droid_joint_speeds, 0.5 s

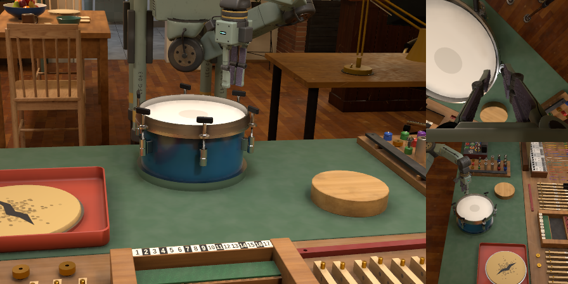R joints -71 115 66 111 -123 -100 -87, 615 45 211, 0 0 -100, -62 78 0, 26. Torso joints 606. Base. Camera 2031 -313 554, -92 21 -33, 20 98 4

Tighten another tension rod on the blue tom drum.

[-0.07, -0.03, -0.01, -0.02, 0.03, -0.03, -0.64, 0.78, -0.001, 0.000, 0.000, 0.000]
